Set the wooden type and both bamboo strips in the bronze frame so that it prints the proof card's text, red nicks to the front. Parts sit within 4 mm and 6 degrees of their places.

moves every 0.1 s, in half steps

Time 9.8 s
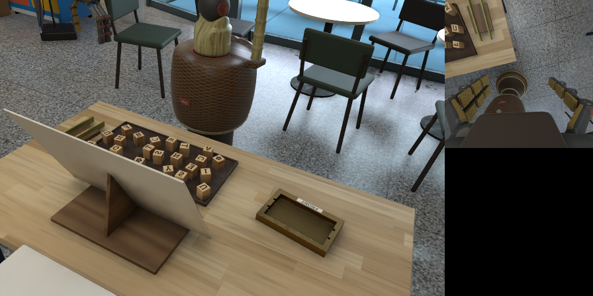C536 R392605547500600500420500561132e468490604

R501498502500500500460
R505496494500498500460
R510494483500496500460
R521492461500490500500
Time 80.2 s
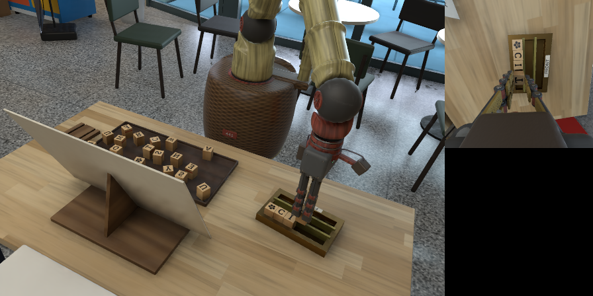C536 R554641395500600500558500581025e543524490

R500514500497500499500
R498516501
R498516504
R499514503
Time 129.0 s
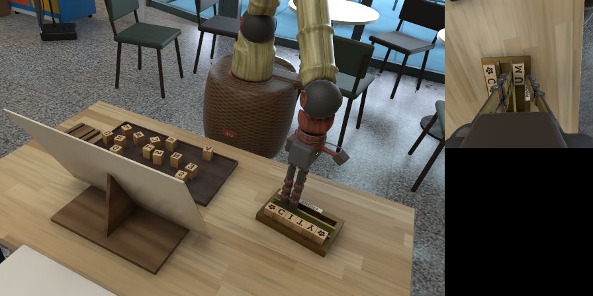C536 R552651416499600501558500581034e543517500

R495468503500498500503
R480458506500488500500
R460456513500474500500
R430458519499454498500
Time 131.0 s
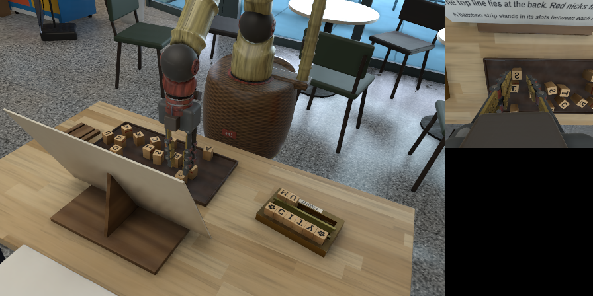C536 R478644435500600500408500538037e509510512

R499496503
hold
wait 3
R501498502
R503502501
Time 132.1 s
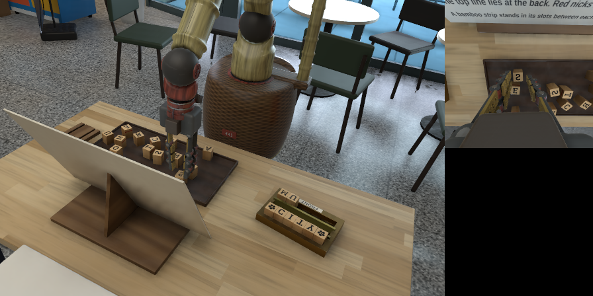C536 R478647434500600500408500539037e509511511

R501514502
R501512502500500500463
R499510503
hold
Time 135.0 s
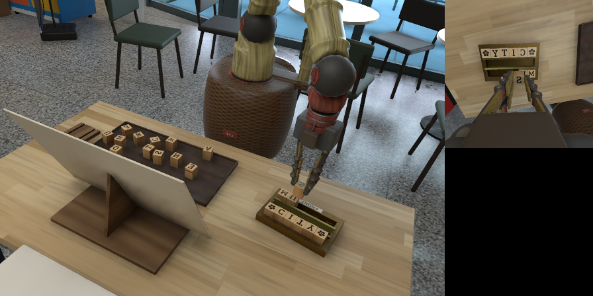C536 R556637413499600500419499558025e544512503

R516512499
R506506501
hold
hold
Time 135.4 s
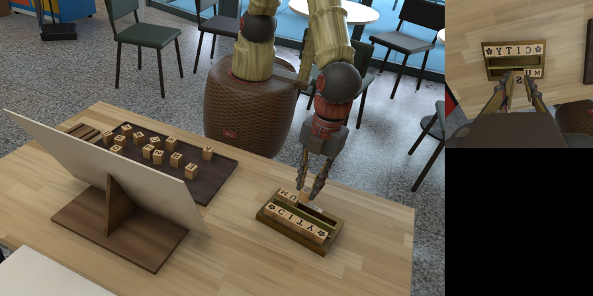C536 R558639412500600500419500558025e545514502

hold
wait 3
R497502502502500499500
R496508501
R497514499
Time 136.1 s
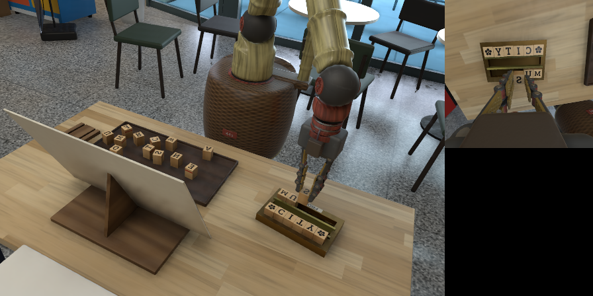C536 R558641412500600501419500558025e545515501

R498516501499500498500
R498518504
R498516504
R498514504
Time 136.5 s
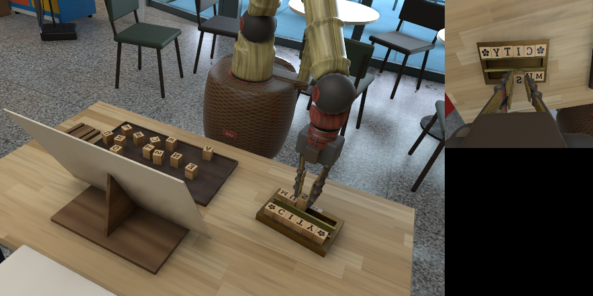C536 R558646412501600501419500558025e545516499

R498510504
R498508504
R498506504
hold
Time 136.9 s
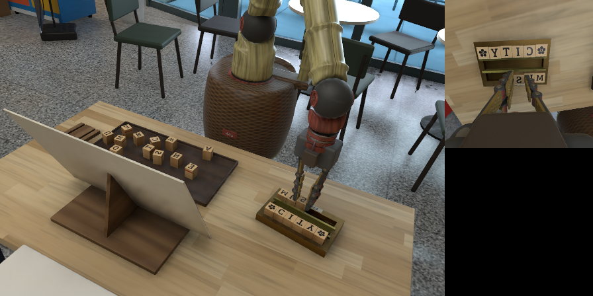C536 R558648412501600501419500558025e545518498

hold
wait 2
R498498501500500500510
R498498501500500500509
R499496503
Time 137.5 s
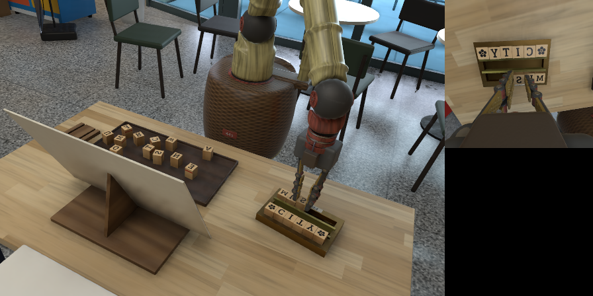C536 R558648412501600501419500558025e545518498

hold
hold
hold
hold
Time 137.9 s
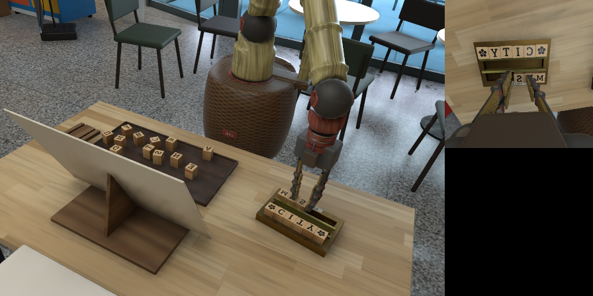C536 R558648412501600501419500558034e545518498

hold
R498484504500500500503
R493472505500504500500
R475464513500516500500
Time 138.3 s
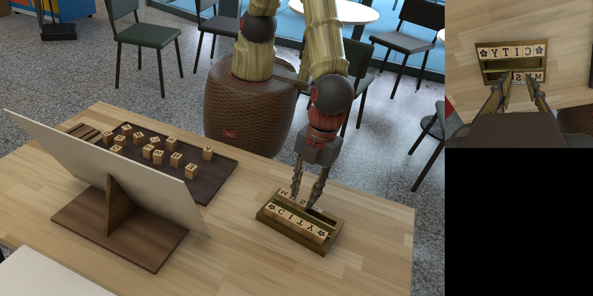C536 R557646412501600501419500559034e544516499

R448462524500528500500
R419464534500544500500
R399468543500558500500
R386476550501568502500
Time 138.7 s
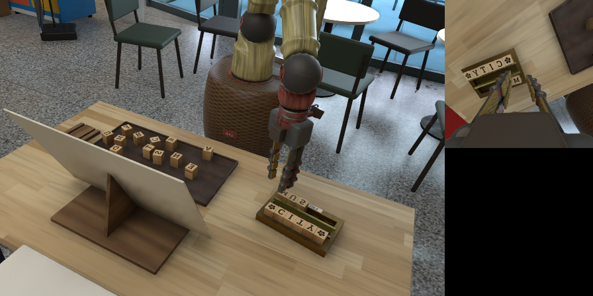C536 R541639419501600500442501581037e537509507

R378482553501572502500
R377490554501572502500
R377494554501572502500
R378500553502572503500
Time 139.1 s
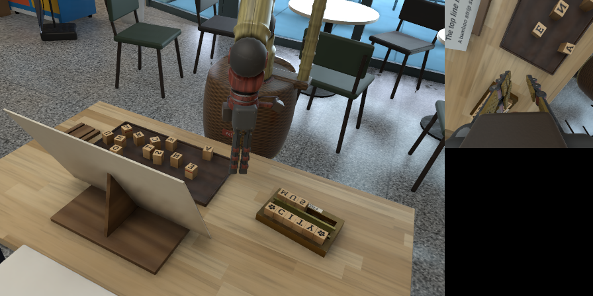C536 R515637430501600500492500600037e526504515

R384506551502568503500
R399512543501560502500
R414516538499552503500
R431518531499540503500
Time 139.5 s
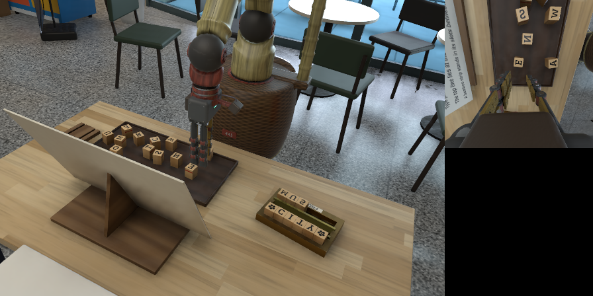C536 R491640440501600500541500591037e517504518

R448520524501530502500
R469518514501518502500
R484516509501508502500
R493508505499504503500
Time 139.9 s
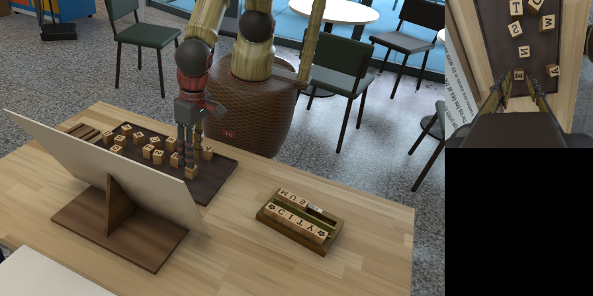C536 R485644442500600500551500586037e513505518

hold
hold
hold
hold
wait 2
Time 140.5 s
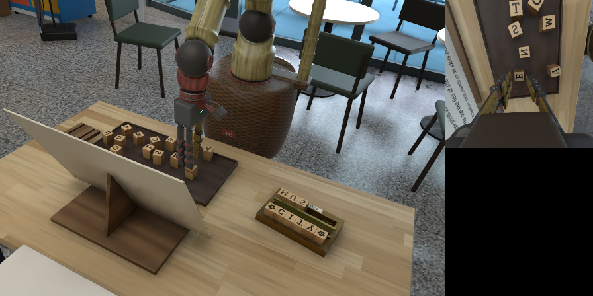C536 R485644442500600500552500586037e513506518

R501506502
R501516502
R501526502502498499500
R499528503501498497463
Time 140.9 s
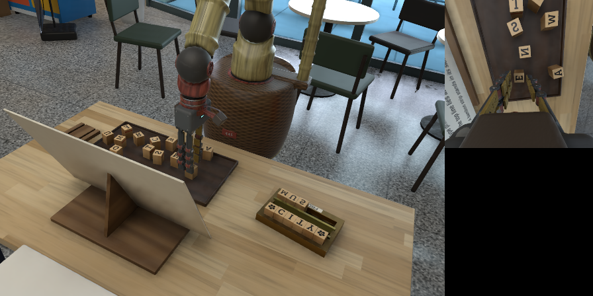C536 R485649442500600501551499586037e512507516

R499522503
R499510503
R499500503498500501500
hold
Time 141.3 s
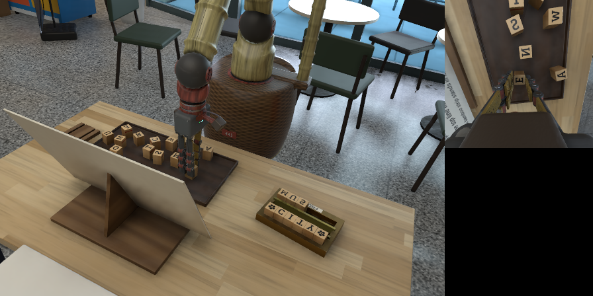C536 R485651442500600500551500586026e512509514

hold
hold
hold
hold
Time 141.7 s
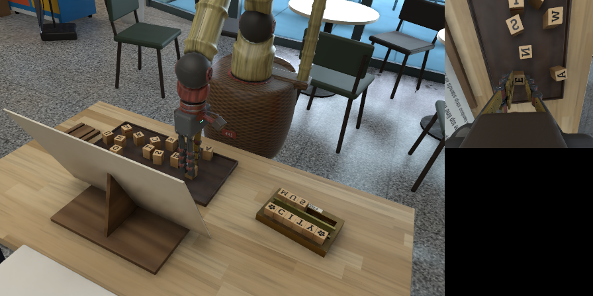C536 R485651442500600500551500586025e512509514

R499484503
R499468503
R499448503
R502438503500498500500
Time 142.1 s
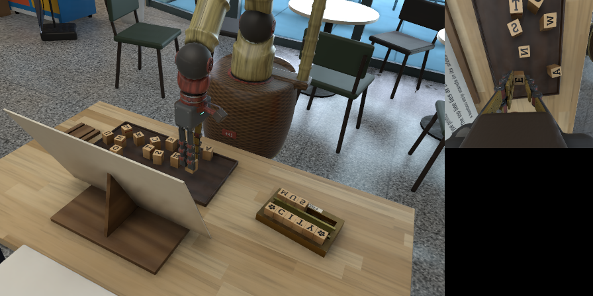C536 R485644442500600500551500586025e513506517

R512444496500484500500
R528462491502466499500
R548472479502446499500
R565476472500426500500
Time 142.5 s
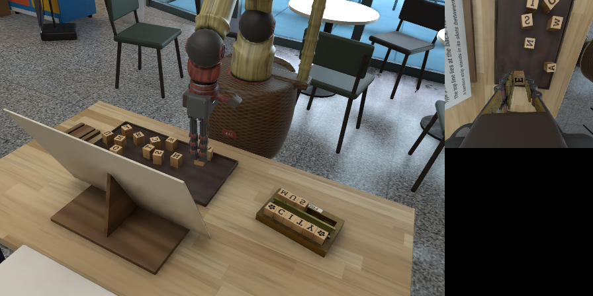C536 R493636439500600500522500598025e517503519

R579480470500412500500
R583482469499406498500
R584486466501404497500
R583488465501404497500
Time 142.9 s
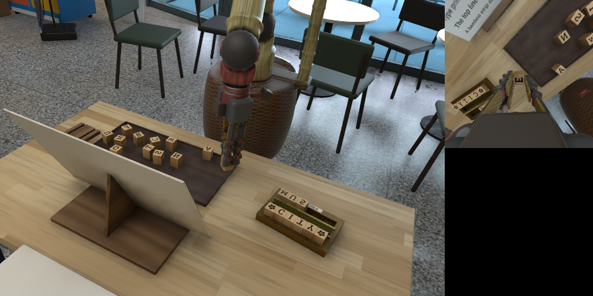C536 R511633431499600501453499588025e524503517

R584492463499404498500
R584494466499404498500
R585496468499404498500
R584500466499404498500
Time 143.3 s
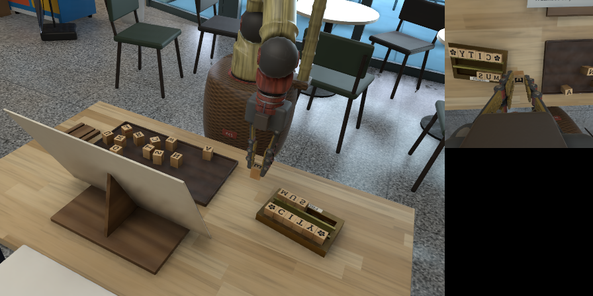C536 R530633423499600501406499535025e532505512

R583500465499404498500
R584502466499404498500
R582506467499406498500
R580508469499408498500
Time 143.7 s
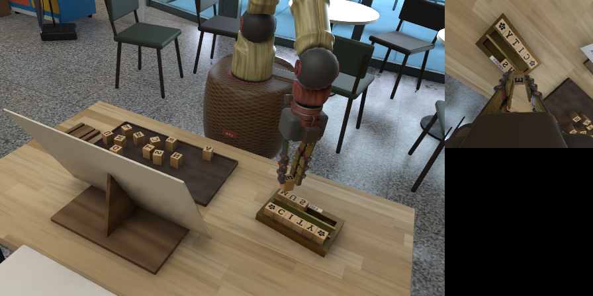C536 R548635415499600500406499465025e539509506

R570510471501418497500
R561512475499430498500
R548514481499444498500
R535512488499458498500
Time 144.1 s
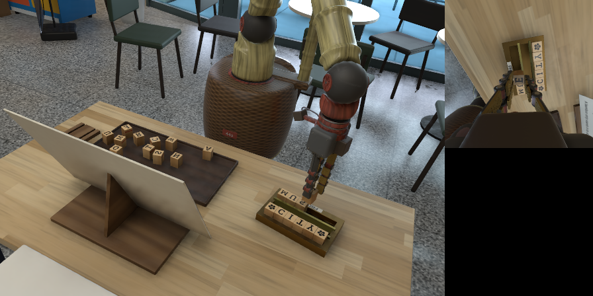C536 R561638410499600501434500425025e546514500

R523510494499474498500
R510508498499486498500
R503506501
R499500503
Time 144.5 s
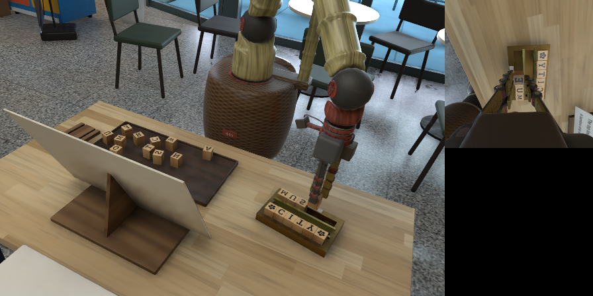C536 R563640408500600500442500419025e547516498

hold
hold
hold
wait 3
R499500503498500501500
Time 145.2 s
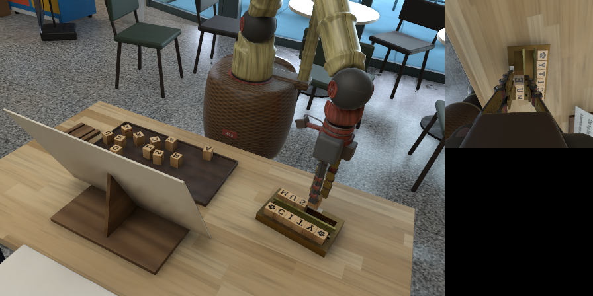C536 R563640409500600500442500419025e547516498

R498506504497500502500
R498514504
R499516503
R499518503
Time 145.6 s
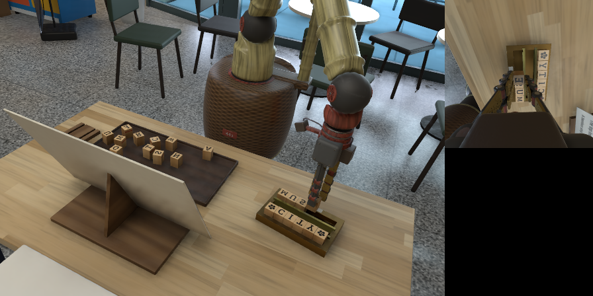C536 R563644409499600499442499419025e548517498

R498516501
R498512501
R499510503
R498512504
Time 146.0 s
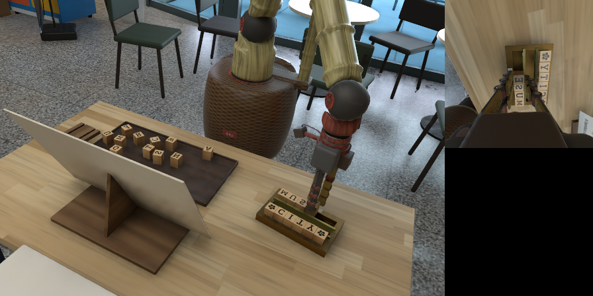C536 R563647408499600499442499419025e548519496

R498512504
R498512504
R498510504
R498504504
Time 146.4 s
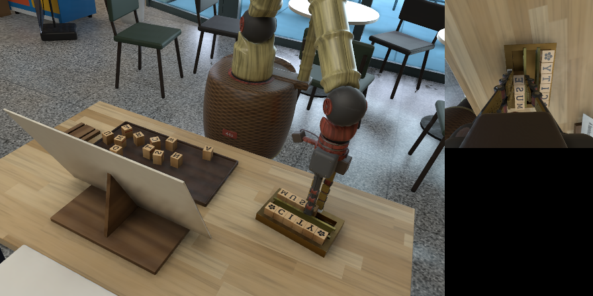C536 R563651409499600499442499419025e548521495

hold
hold
R499496503500500500510
R499496503500500500509
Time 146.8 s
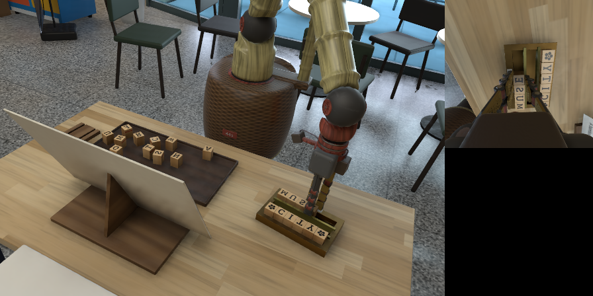C536 R563651409499600499442499419025e548521495

hold
hold
hold
hold
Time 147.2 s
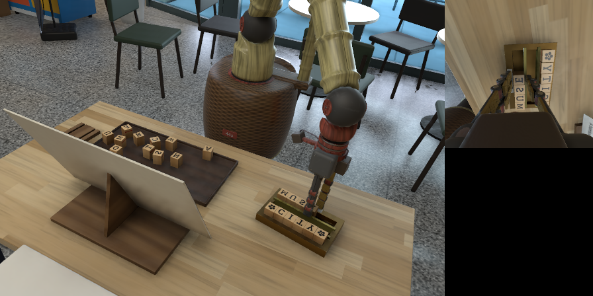C536 R563651409499600499442499419034e548521495

hold
hold
R499482503
R495468503498500501503
R479462512
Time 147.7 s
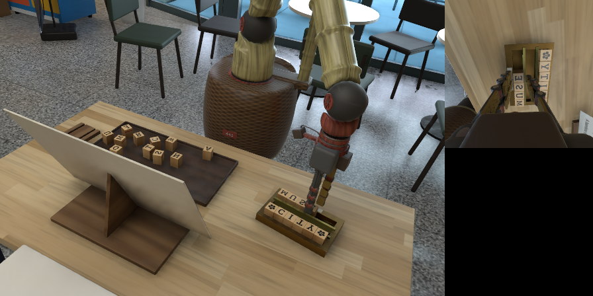C536 R562647409498600498442498419034e548519497

R458464524500502500500
R427466536
R401470547502504499500
R383474557
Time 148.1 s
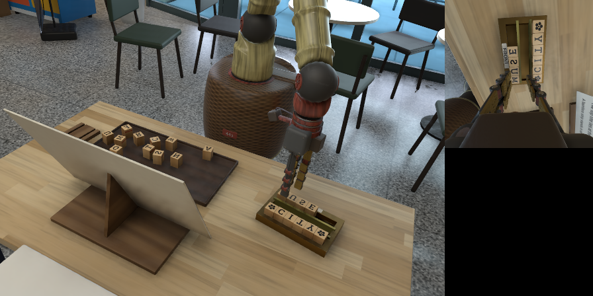C536 R545641417499600499440498420037e540512504

R378476560500504500500
R375482562500504500500
R376484559501504502500
R376488559501504502500
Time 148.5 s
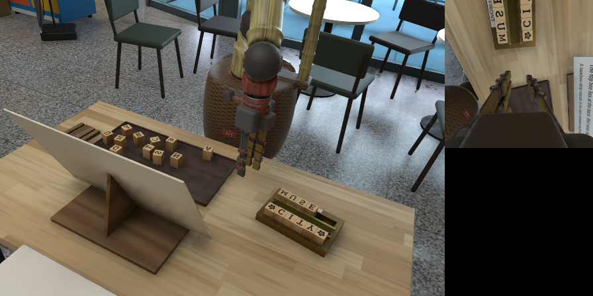C536 R518638430500600498438498422037e529505514

R375490562501504502500
R374490563501504502500
R374490561501504502500
R374494561
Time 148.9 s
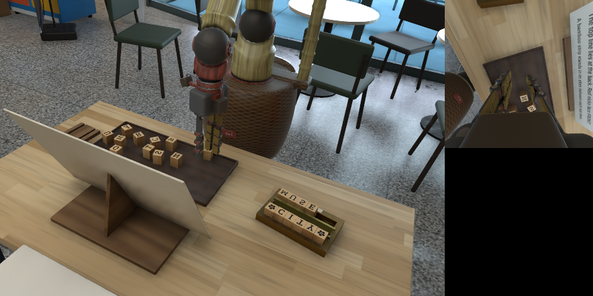C536 R491636443500600498436499423037e518501522

R373496559501504502500
R374498561503504501500
R372500562503504501500
R372502562501504502500
